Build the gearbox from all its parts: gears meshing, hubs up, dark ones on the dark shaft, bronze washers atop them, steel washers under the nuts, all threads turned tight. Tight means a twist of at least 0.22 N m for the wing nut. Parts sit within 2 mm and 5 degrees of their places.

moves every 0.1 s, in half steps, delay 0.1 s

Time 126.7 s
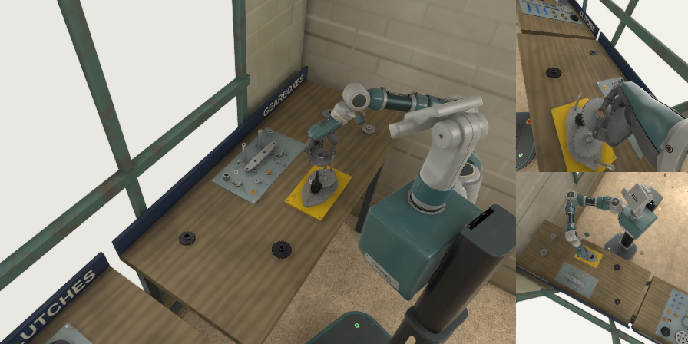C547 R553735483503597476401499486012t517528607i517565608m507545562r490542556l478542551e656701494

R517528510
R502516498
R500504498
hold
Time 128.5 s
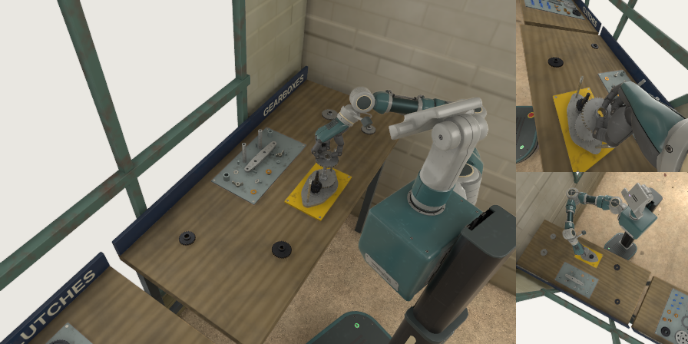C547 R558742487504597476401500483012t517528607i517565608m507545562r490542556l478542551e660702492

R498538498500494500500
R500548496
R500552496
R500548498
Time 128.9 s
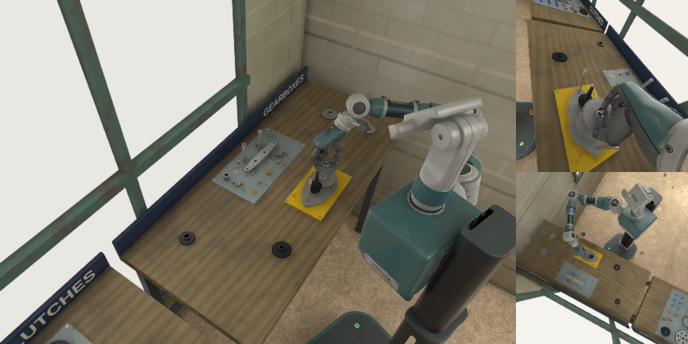C547 R558750487505597476402500479012t517528607i517565608m507545562r490542556l478542551e659705492

R500542498
R500532498
R500526496
R500520498
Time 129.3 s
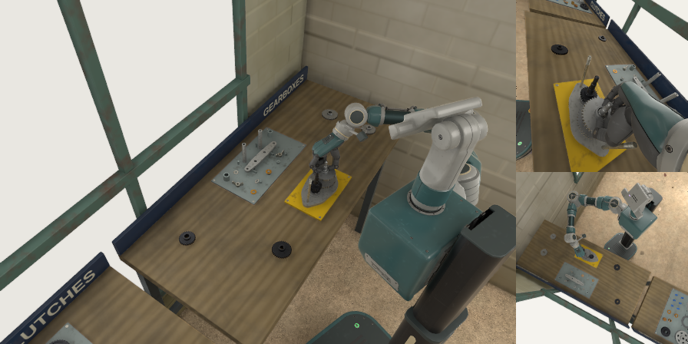C547 R558758487505597476402500479012t517528607i517565608m507545562r490542556l478542551e659709492

R500516498
R500508498
R500502496
hold
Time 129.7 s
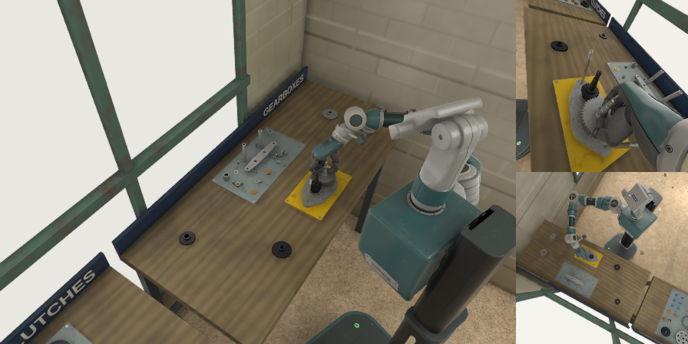C547 R558761487505597476402500479012t517528607i517565608m507545562r490542556l478542551e659710492

hold
R500500496t500506498i502493497
Rt499500500i500499500
Rt500499500i500501500
Rt500498500i499502500
Rt500497500i500502500
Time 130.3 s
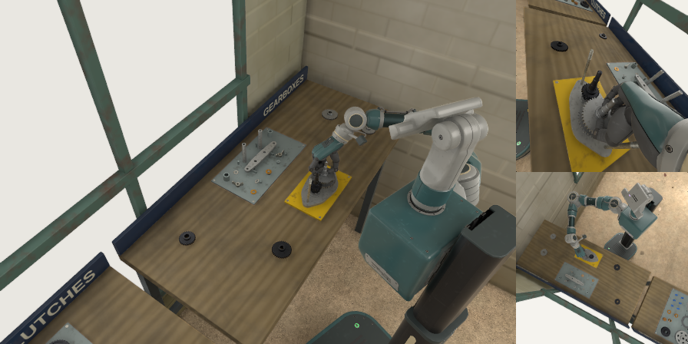C547 R558761487505597476402500479014t517527607i517566609m507545562r490542556l478542551e659710492

Rt500497500i500503500
Rt500495499i500505499m500499504r500500503l501498502
Rt500497499i499504499m500498507r500499503l501497503
Rt500499500m500498508r500498507l500498505
Rm500500506r500499505l500499504
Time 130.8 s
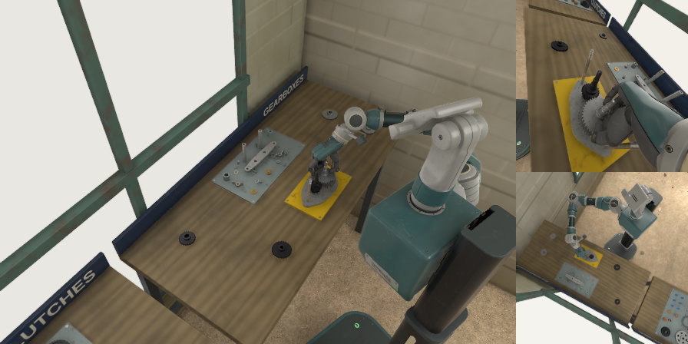C547 R558761487505597476402500479021t517522606i517571608m507543568r490541559l479539553e659710492

R500488498m500501505r500500504
R500470498r500501503l501500502e502486502
R500442498r500500502e500474504
R500412498r500500502l501500502e499464506
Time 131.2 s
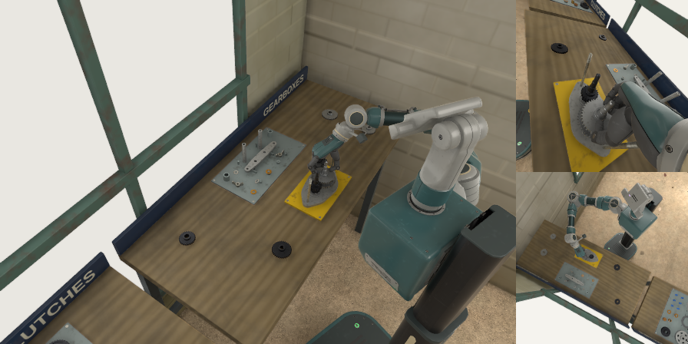C547 R558758487505597476402500479021t517522607i517571608m507544574r490541564l479539557e659709492

R500394498l500500502
R500394496
R500414496
R500442496
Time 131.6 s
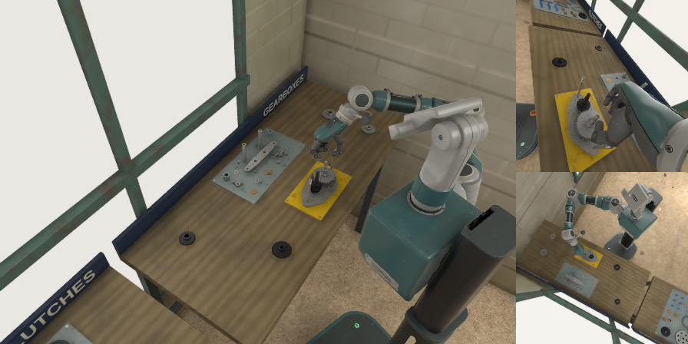C547 R558738487505597476402500479021t517522607i517571608m507544574r490541566l478539559e659702493

R500468498
R500486498
hold
hold
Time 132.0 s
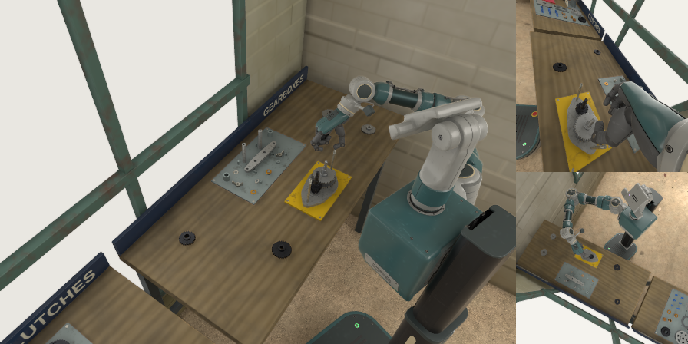C547 R558732487505597476402500479021t517522607i517571608m507544574r490541566l478539559e658700493

B500500501
B499500509
B496500525
B494500544
B492501560
B491501569
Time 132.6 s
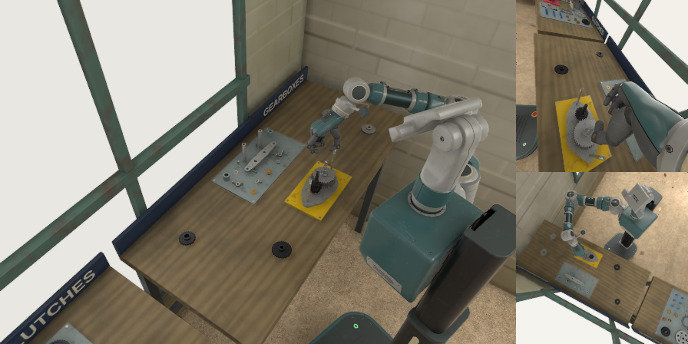C547 R554733485506597476403500475021t517522607i517571608m507544574r490541566l478539559e652700496

B490501572
R500498496 B490500568
B491500559
B493500545
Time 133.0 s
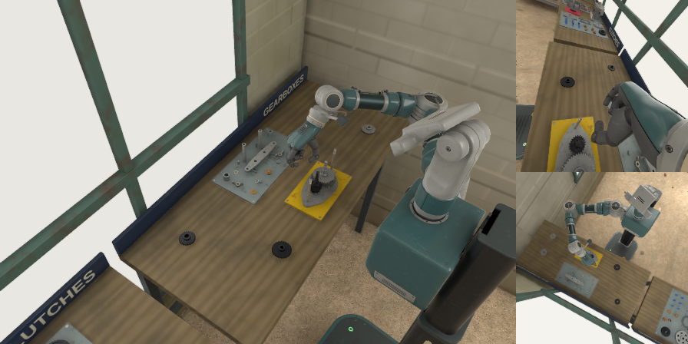C547 R535732469511597478411500455021t517522607i517571608m507544574r490541566l478539560e630700500

B496500528
hold
hold
hold
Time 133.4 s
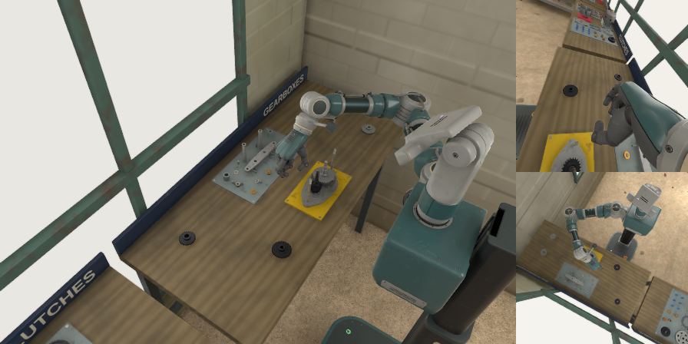C547 R528732460513597479415500447021t517522607i517571608m507544574r490541566l478539560e620700501

hold
hold
hold
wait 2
R487496492500504500500t500499500i500501500
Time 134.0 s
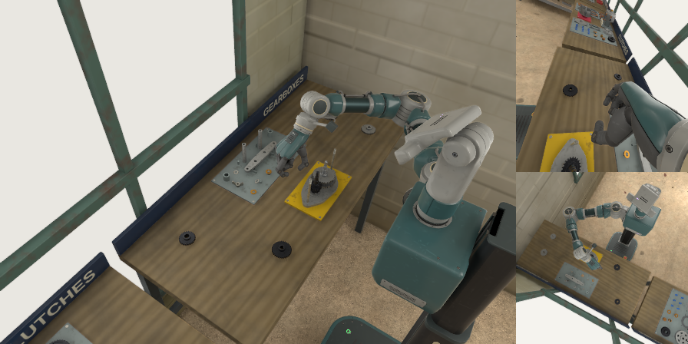C547 R529732461513597479415500447021t517522607i517571608m507544574r490541566l478539560e621700501

R468494484500508500500
R436502474502512500500
R413516464502516500500
R398526458502520500500
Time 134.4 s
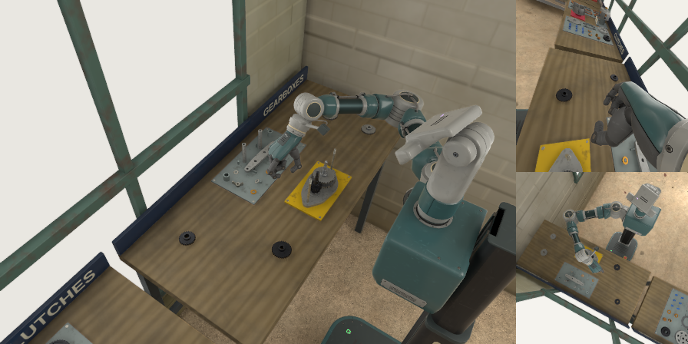C547 R520733458512597479412500452022t517521607i517572608m507544574r490541566l478539560e615700501

R396532457502522502500
R396534457502524502500e411508481
R398538456502524502500e410508475
R396540457502522502500e409510469
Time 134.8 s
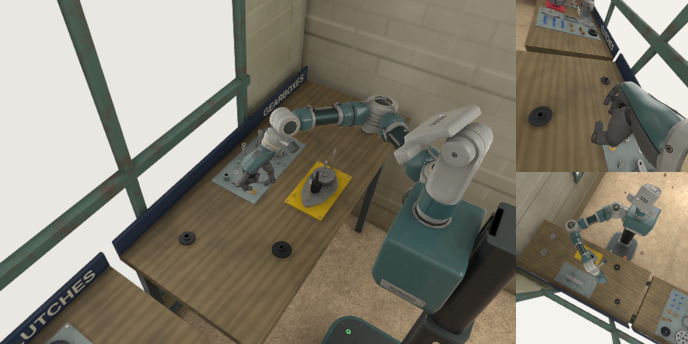C547 R499739450509597478406501466022t517521607i517572608m507544574r490541566l478539560e596703498

R396542459502522502500e409510463
R398544458502522502500
R398544458502522502500
R400548458502522502500
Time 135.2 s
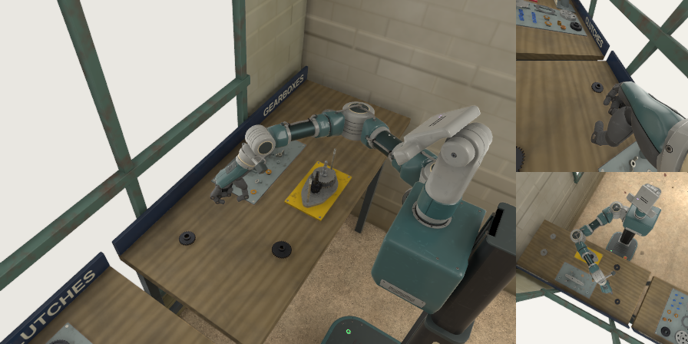C547 R478747442505597478402501480022t517521607i517572608m507544574r490541566l478539560e578704491

R400548460502524502500
R400550460502524502500
R402552460502522502500
R413554462502520502500
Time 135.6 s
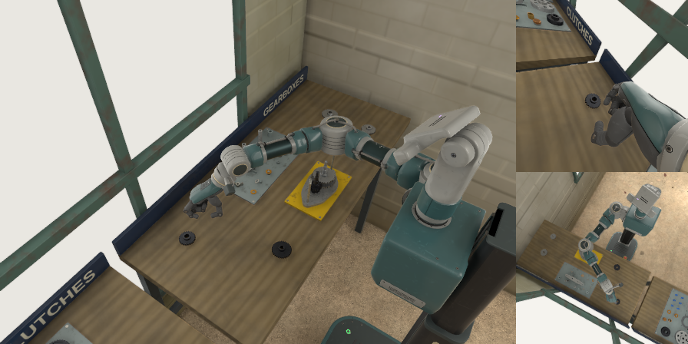C547 R458757434502598478400501495022t517521607i517572608m507544574r490541566l478539560e561708479

R428552469502518502500e442516427
R453542482502514502500
R479532493
R496518499500504502500
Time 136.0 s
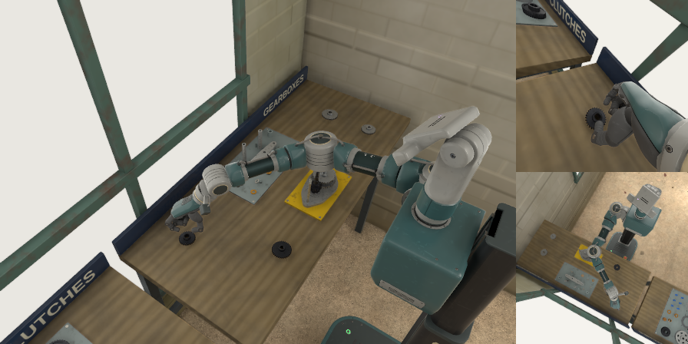C547 R445766429500598479400501506022t517521607i517572608m507544574r490541566l478539560e549711465

hold
hold
hold
hold
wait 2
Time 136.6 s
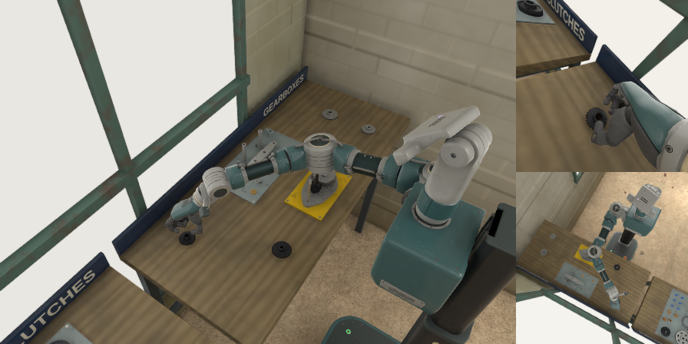C547 R445768429499598479400500507022t517521607i517572608m507544574r490541566l478539560e549713464

R502500500
hold
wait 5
R502514498
R502528498
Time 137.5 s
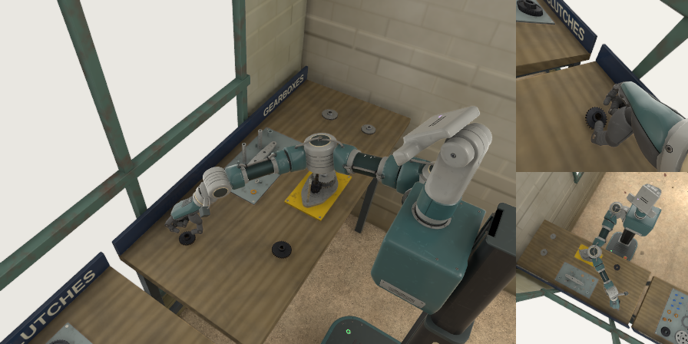C547 R445768429499598479400500507022t517521607i517572608m507544574r490541566l478539560e549713464

R502534498
R502526498
R502516498
hold
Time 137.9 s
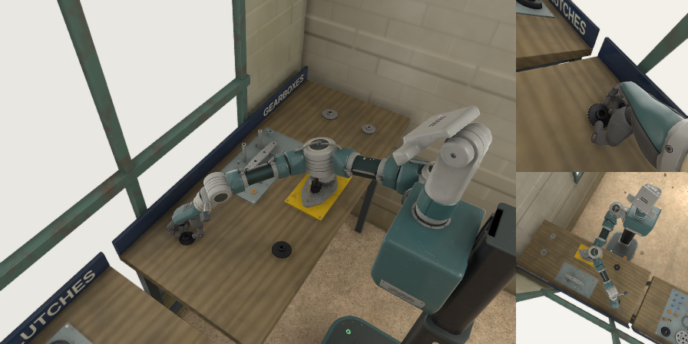C547 R445774429499598479400500506022t517521607i517572608m507544574r490541566l478539560e549716463

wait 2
Rt501505500i501495500
hold
Ri500495500
Ri500495500
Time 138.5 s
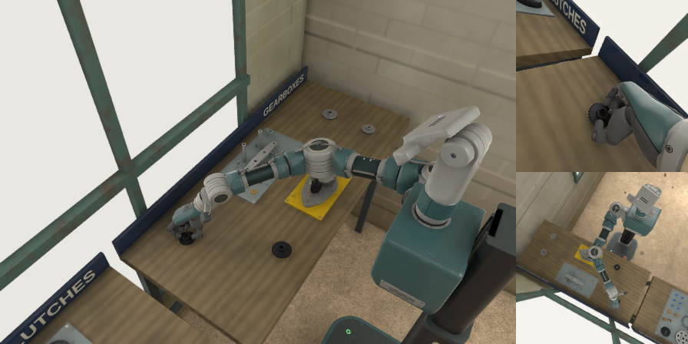C547 R445775429499598479400500507017t517525607i517569608m507544574r490541566l478539560e549716463

Rt500501500i501495500
Rt500502500i501495500
Rt500503500i500499500
Rt500501499i500498499
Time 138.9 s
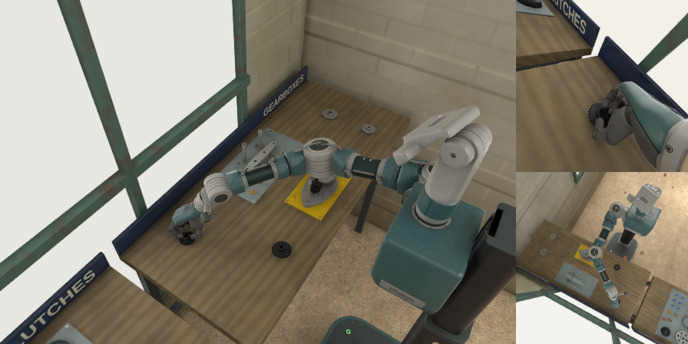C547 R445775429499598479400500507012t518527607i518564608m507544574r490541566l478539560e549716463

Rt500504497i501495497m500500498r500500498l501500498
Rt500507496i501491495m500500497r500500497
Rt500508497m500500497l501501497
Rt501509497i502490496m500500497r500500497
Rm500500497r500500497l501500498
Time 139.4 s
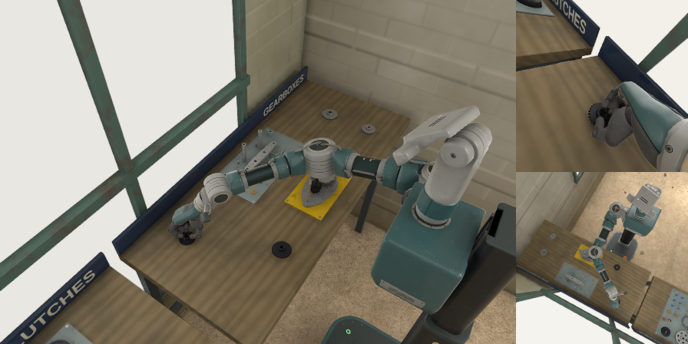C547 R445775429499598479400500507010t518528606i518563607m507544571r490541563l479539557e549716463

Rm500500497l500500498
Rm500500497r500500497l500500498
R502496498
R502486498t500508496m500500497r500501497l500501498
